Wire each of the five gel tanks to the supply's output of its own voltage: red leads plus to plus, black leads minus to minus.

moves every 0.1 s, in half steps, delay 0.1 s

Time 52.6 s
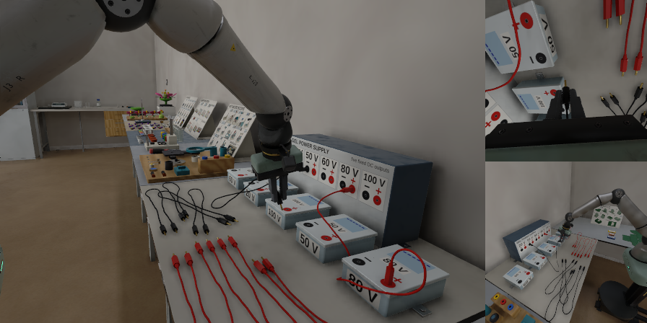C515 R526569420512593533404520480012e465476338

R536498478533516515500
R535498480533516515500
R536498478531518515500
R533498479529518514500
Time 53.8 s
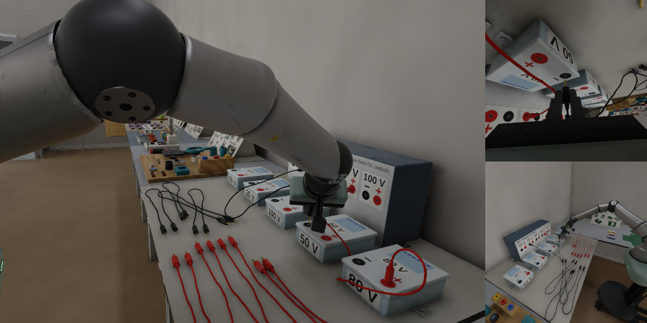C515 R542573412508570571401500511012e476497314

hold
hold
R499504502
R499508502502500501500
R499510502
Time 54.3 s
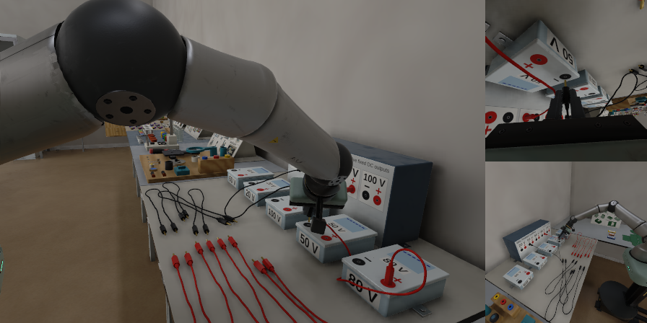C515 R542573412508570571401500511012e476498314

R500512500
R500512500
R500510500
hold
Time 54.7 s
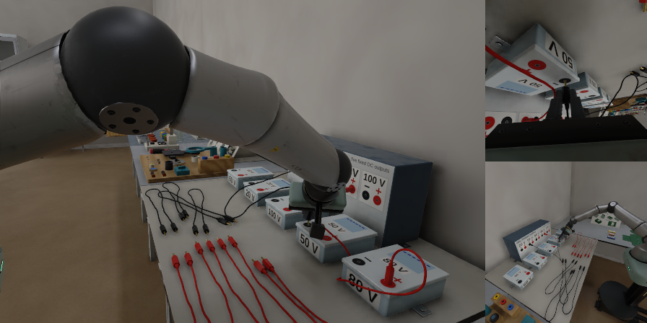C515 R542576413508569572401500512012e477500313

hold
hold
R500508500
R500514500
R498518499
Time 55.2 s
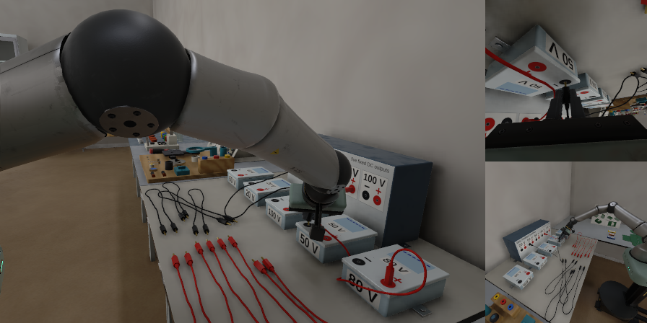C515 R542576412508569572401500512012e477500313

R498520499
R497522498
R497524498
R497524498
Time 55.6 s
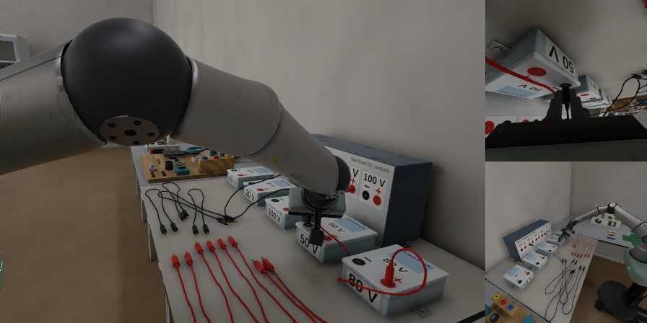C515 R542579412509568573401500512012e477502313

R497514498
R498506499
R500498500
R500496500
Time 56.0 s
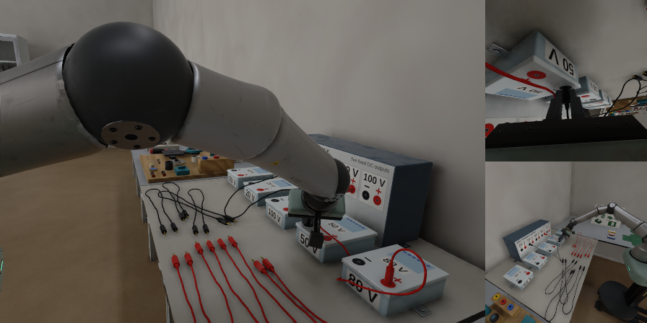C515 R542579412508569572401500512012e477502313

hold
hold
R500496500501500498510
R498496499501500498506
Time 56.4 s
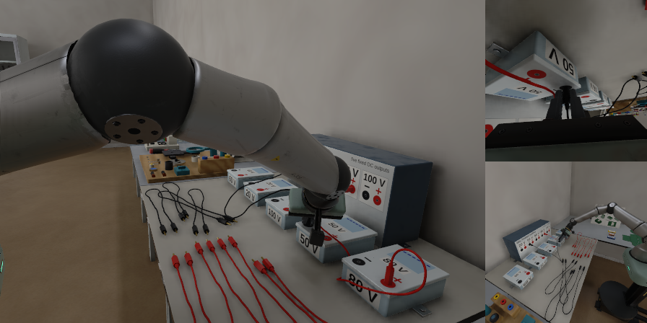C515 R542579413508570571401500511012e477501314

R498498499500500500500
hold
R499498497
R498494492
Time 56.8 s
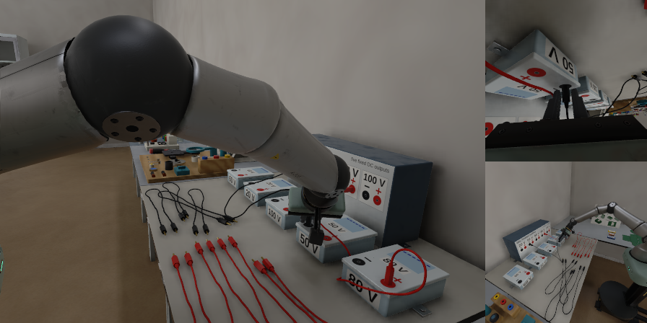C515 R542578413508570571401500512018e477500313

R496488488497500501500
R489482488493498500500
R478480493487498498500
R468484501478496497500
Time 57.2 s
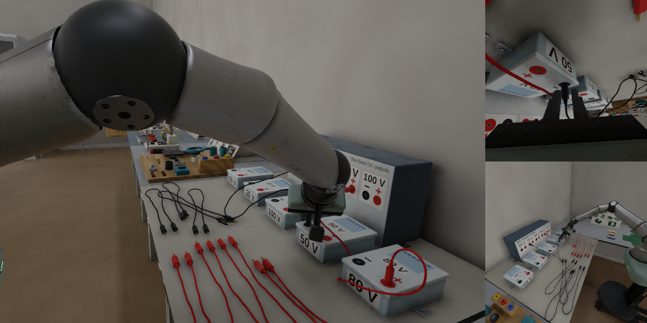C515 R540575410508572569401501511018e475494314

R459488511471494497500
R455492518465494498500
R452496521463494497500
R454494522463494497500
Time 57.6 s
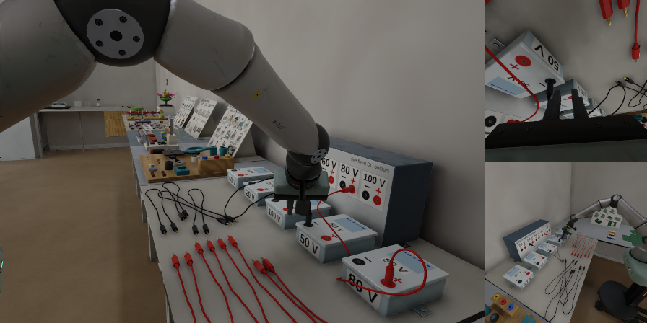C515 R531573413507586551400505506018e468480329

R452494521461494498500
R451494523462494496500
R452498521462494496500e469480576
R453504517463494497500e472490571
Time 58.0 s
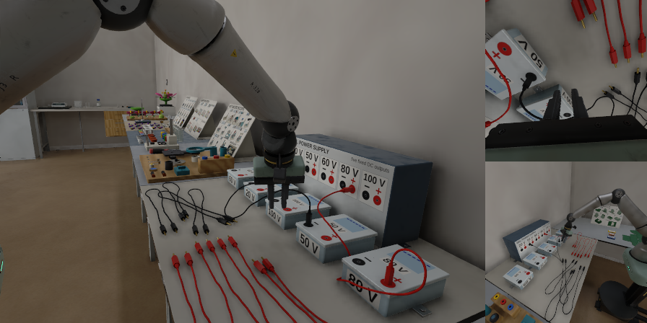C515 R520571418508597525400508500018e460472347

R453508517463494497500e471494572
R451512516462494496500
R452516514462494496500
R451518513463494497500
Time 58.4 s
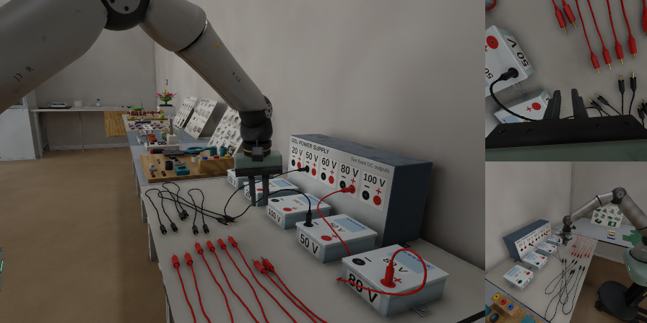C515 R510573421510599497401509493018e454472363

R451516513463494497500
R451516513463494497500
R451516513462494499500
R451516513461494498500
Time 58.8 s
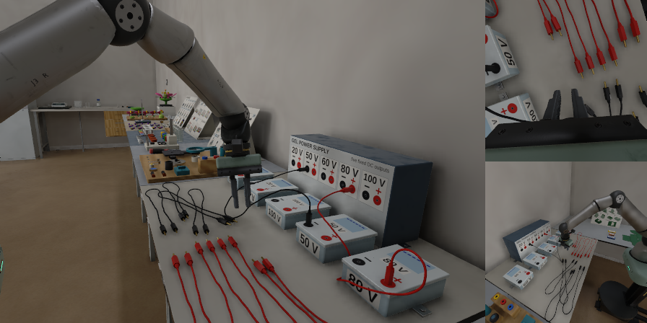C515 R499577424512595470401508486018e449477377

R451518513462492496500
R451518513463492497500
R452516511463494497500
R451518513463494497500
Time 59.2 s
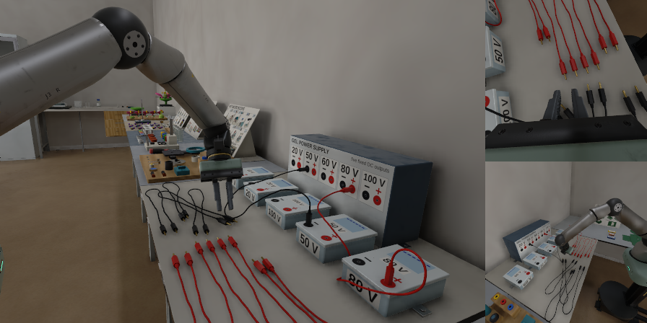C515 R488581427516582445402505478018e443487391

R453516512466494497500
R459514511469496496500
R470510509475496498500
R481506507484498499500
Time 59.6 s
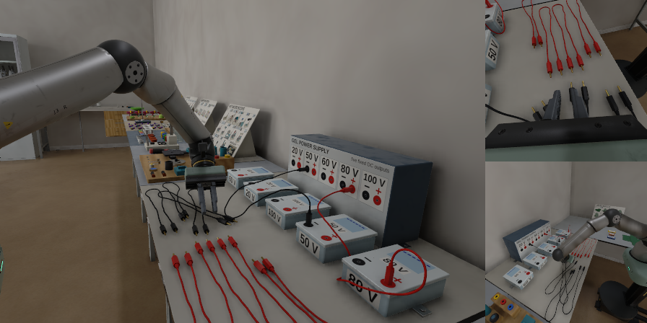C515 R478584429520566427403501474018e438497402

R489502502493498500500
hold
R498500499500500500500
hold
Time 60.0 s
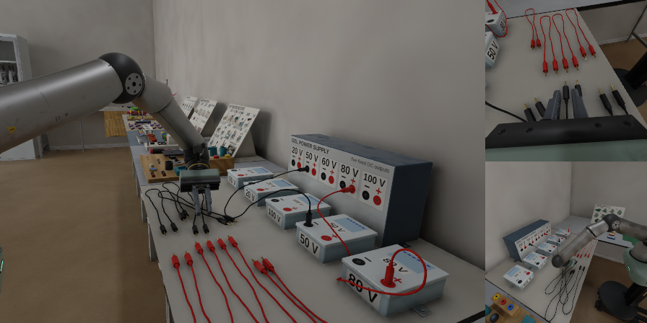C515 R476584430521562424404500473018e437499403

hold
R503504495
R505510489
R507518483498500499500
R509524479
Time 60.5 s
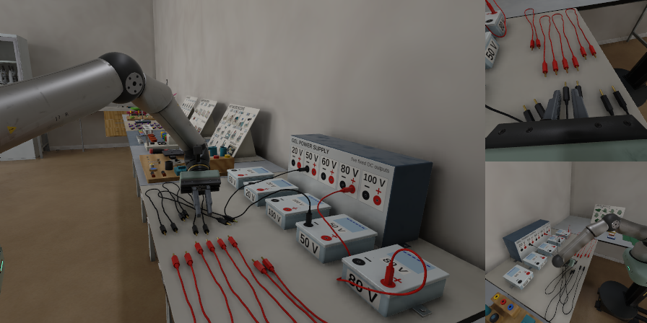C515 R477586428521562424404500473018e437499403

R507526483
R505522489
R502518497
R501512498
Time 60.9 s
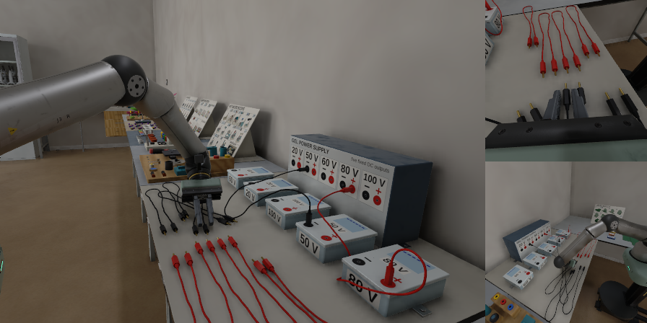C515 R478591425522561424404500473018e439501403

hold
hold
R500500500500500500481
hold
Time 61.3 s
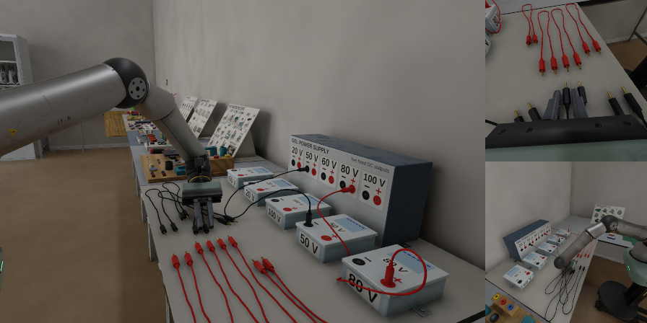C515 R478592425522561424404500473018e439501403

hold
hold
hold
hold
R500492500
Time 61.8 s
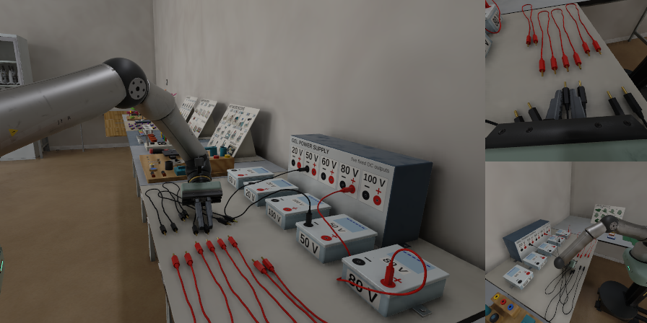C515 R478592425522561424404500473012e439501403

R501482503
R507470507503494499500
R514458514506486499500
R524446525507478497500
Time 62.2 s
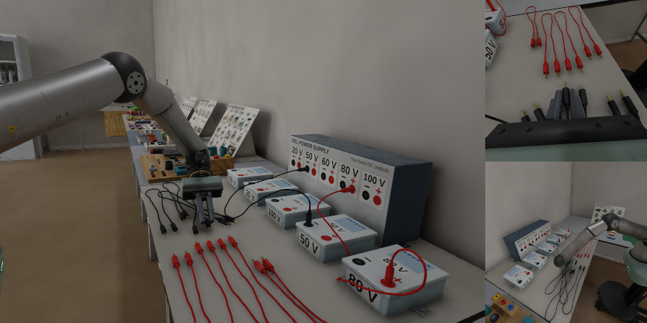C515 R480586427526563426405501468012e437496402

R532442535511472495500e491458484
R534442539512468493500
R537442541512466493500
R537442546512464496500
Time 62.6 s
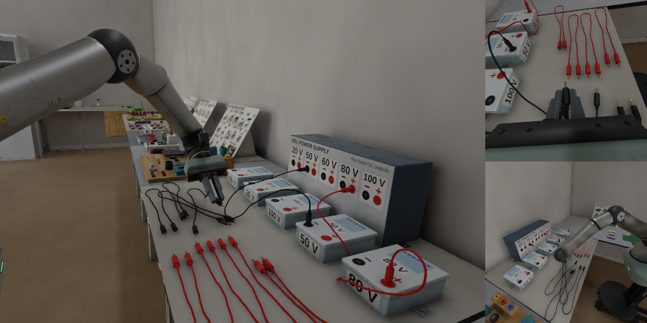C515 R488573435544567440416508447012e435487398

R536442543512464496500
R536440543513464494500
R537442546513464494500
R537442546513466494500
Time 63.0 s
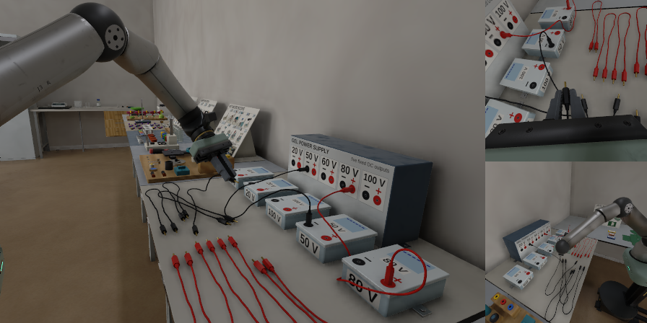C515 R496560445560570461434517427012e432477393

R536444548512466493500
R536454550512464493500
R542466552513464494500
R547478555513464494500
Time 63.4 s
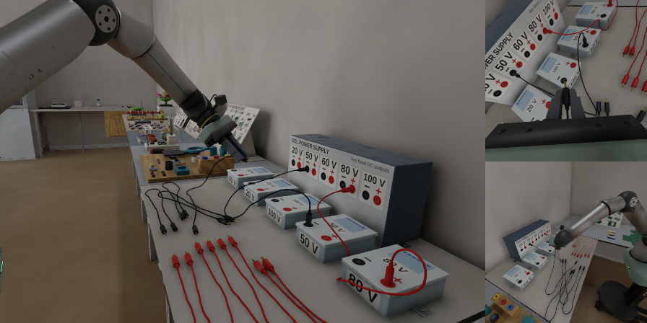C515 R504549456571569485456527414012e432472388

R551488560513464494500
R552494563513464494500
R553498561513464494500
R550502562513464494500e535522494
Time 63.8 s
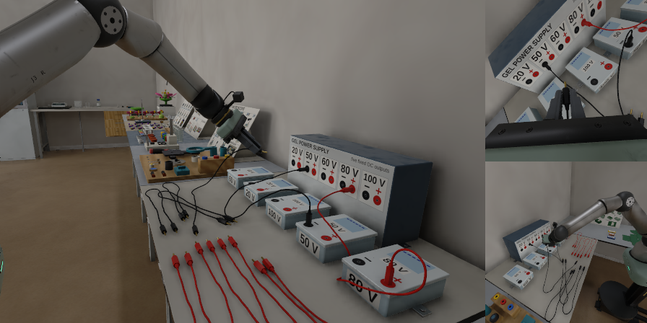C515 R516547470574566511482536409012e437475387

R548510561513464494500
R547522560515464496500
R540534560515464496500
R537542556513464494500
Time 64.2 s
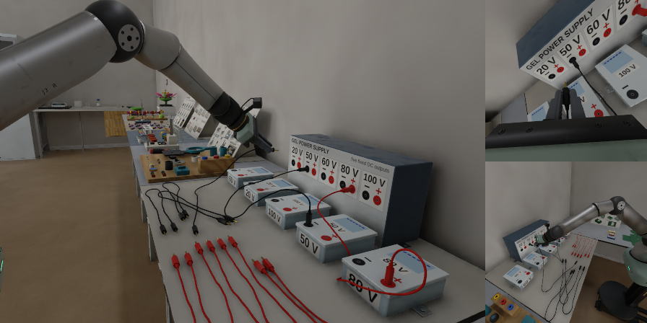C515 R526551483570561538508545411012e445482387

R537548553513466494500
R537548546512472496500
R534546539509478497500
R533536529507486497500
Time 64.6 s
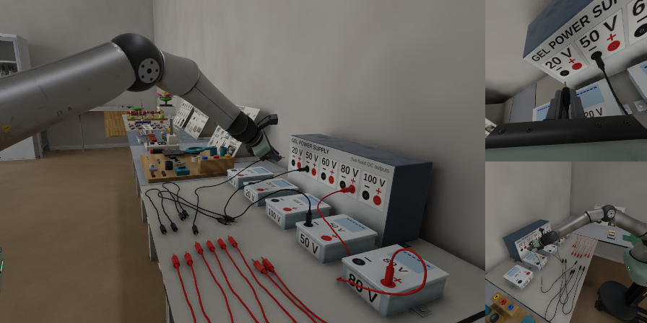C515 R533561494561555557528551419012e452496389

R530528520503492499500
R521518512
R514512504
hold
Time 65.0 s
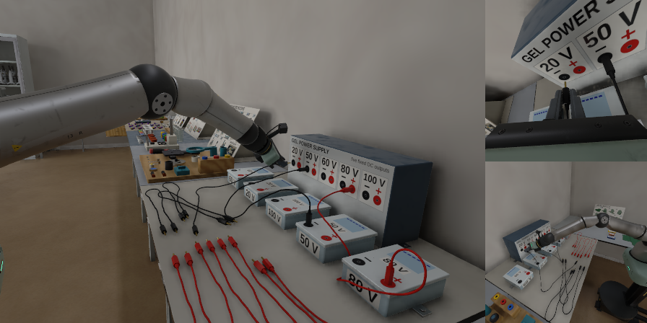C515 R538565497560554559532552421012e457506389

hold
hold
hold
R505500503501500498500
R508498506501498498500
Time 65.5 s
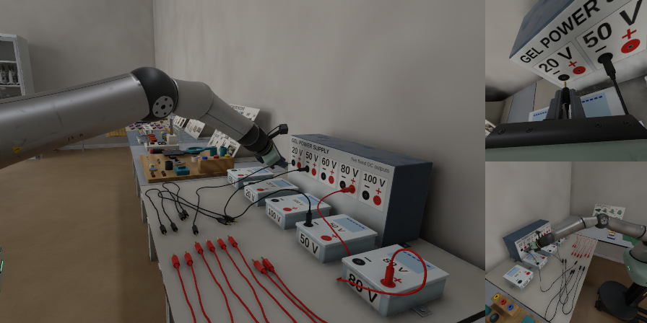C515 R538565497560554559532552421012e457507390

R510498507
R511498505
R511500505
R509500504
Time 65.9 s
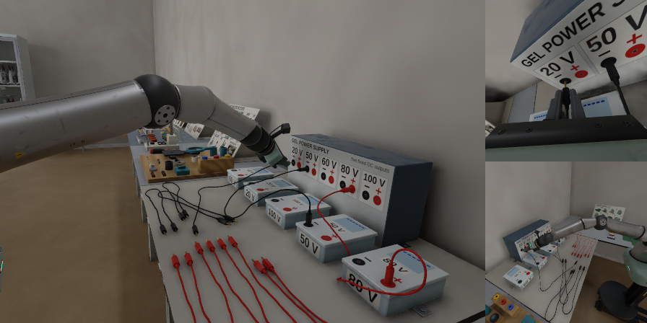C515 R540565498559554560533552421012e458511390

R506500502
hold
hold
hold
R508500503
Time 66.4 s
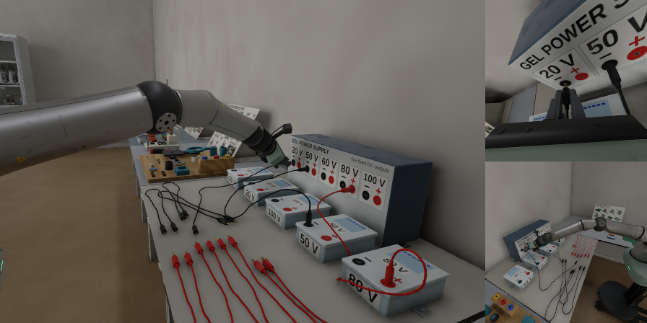C515 R541565498559553560533552421012e458512390

R513500506
R516498505
R517498504
R519496503502502497500
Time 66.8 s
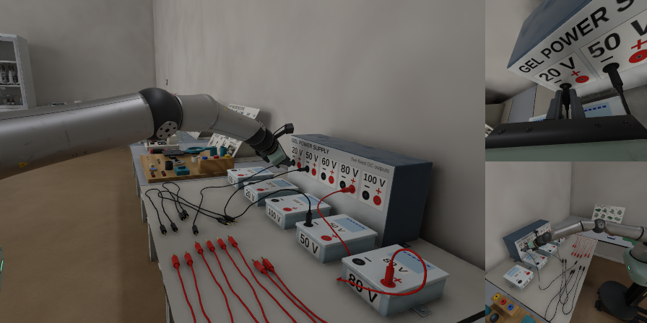C515 R543565499559554560532552421012e459517391

R522496503502502497500
R521496502
R514496500
R504496501
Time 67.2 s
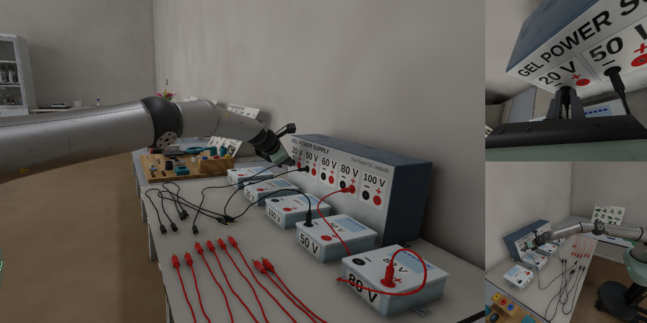C515 R544565500559554560532552421012e458519391

R497500498
R497500498
R497500498500500500500
hold
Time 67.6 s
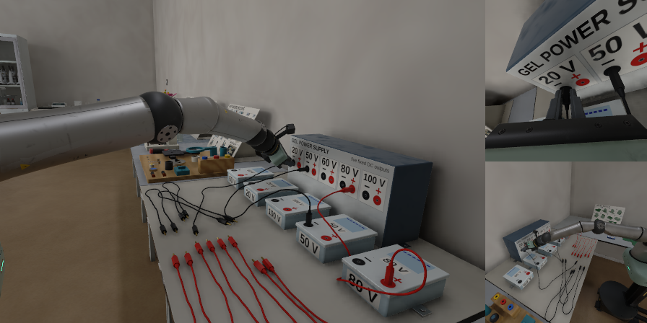C515 R544565500560553560533553422012e458517391

hold
R497500498499500502510
R497500498499500502506
hold
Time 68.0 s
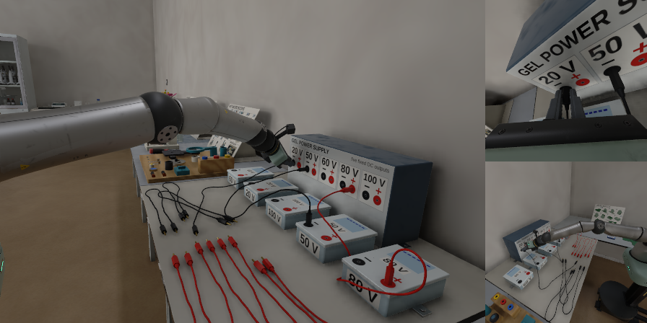C515 R544565499559553561533553422022e458517391

hold
R498500499
R495496497
R491490492500502500503
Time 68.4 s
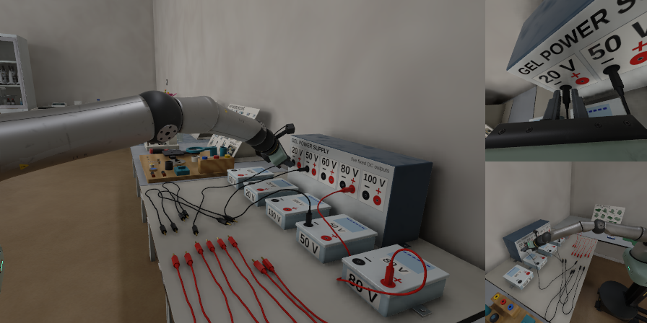C515 R543565499559553560532553421018e459515390

R481482482498504499500
R468476472496508502500
R459468461495516504500e472408488
R452466454493524507500e463410490
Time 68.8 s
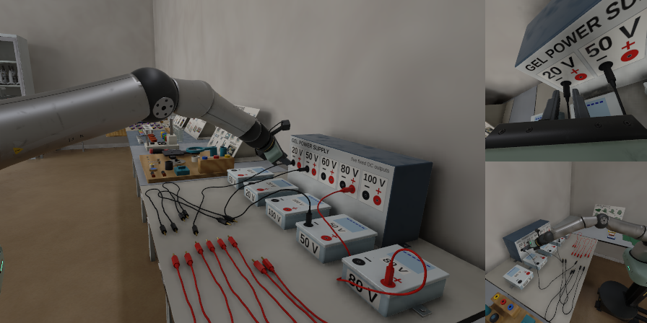C515 R538561494562555556528552419021e454498388

R448464451490530508500
R448464449487534508500
R443470448489534509500
R440478449489534509500
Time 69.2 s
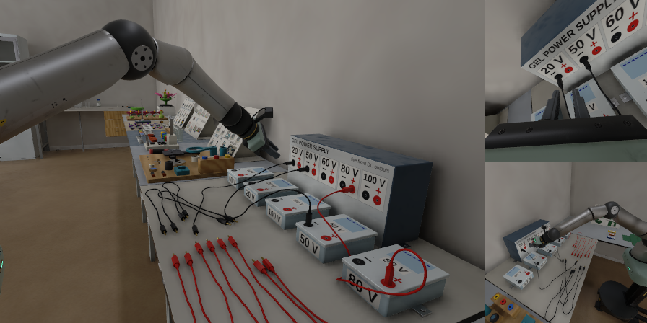C515 R527553483570561537506547412021e445482387

R440488449486536510500
R442496447486536510500
R440502446487534508500
R438508445489534509500
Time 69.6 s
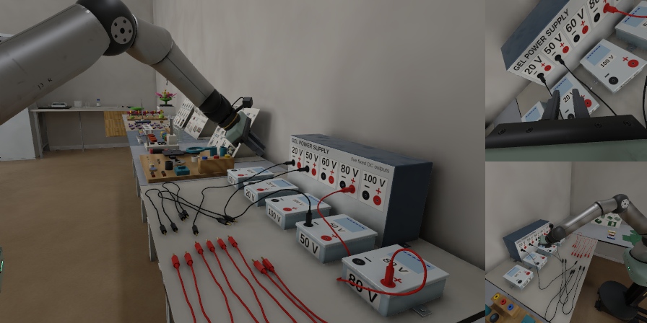C515 R514550471572568513480539410021e437475387

R440516449488536511500
R442526450486536510500
R445536452486536510500
R447542453489536509500e499518516
